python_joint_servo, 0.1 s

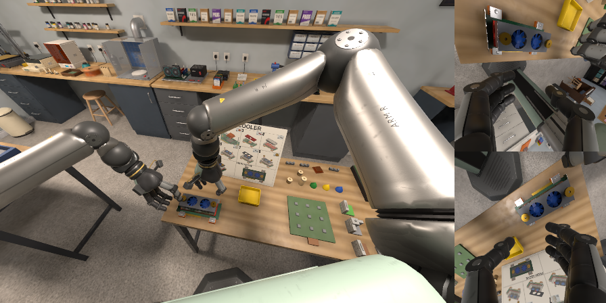R joints 113 11 -113 111 -64 13 147, 440 -5 192, 2 1 -100, 73 68 2, 52, tips 0 -36 145, 23 34 146, 0 34 146, -23 34 146. L joints 71 51 -72 108 -82 23 -140, 416 139 183, -32 -50 -80, -19 -80 57, 51, tips 0 35 145, 23 -34 146, 0 -34 146, -23 -34 146. Torso joints 772. Base. Head -10 46. Camera 135 -12 700, 68 -12 -72, -17 -98 0
right.servo_j([1.975, 0.183, -1.979, 1.943, -1.117, 0.232, 2.561])
right.gripper.move(0.052)
right.move_thumb(0.000, -0.036, 0.145)
right.move_index(0.023, 0.034, 0.146)
right.move_middle(0.000, 0.034, 0.146)
right.move_ring(-0.023, 0.034, 0.146)
left.servo_j([1.242, 0.897, -1.254, 1.893, -1.431, 0.410, -2.436])
left.gripper.move(0.051)
left.move_thumb(0.000, 0.035, 0.145)
left.move_index(0.023, -0.034, 0.146)
left.move_middle(0.000, -0.034, 0.146)
left.move_ring(-0.023, -0.034, 0.146)
torso.move(0.772)
base.move(0.000, 0.000, 0.000)
head.move(-0.174, 0.804)

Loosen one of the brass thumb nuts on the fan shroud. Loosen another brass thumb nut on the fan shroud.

right.servo_j([1.946, 0.186, -1.991, 1.962, -1.105, 0.181, 2.608])
right.move_thumb(0.000, -0.035, 0.146)
left.servo_j([1.396, 0.814, -1.427, 1.892, -1.412, 0.335, -2.467])
left.gripper.move(0.052)
left.move_thumb(0.000, 0.036, 0.144)
torso.move(0.771)
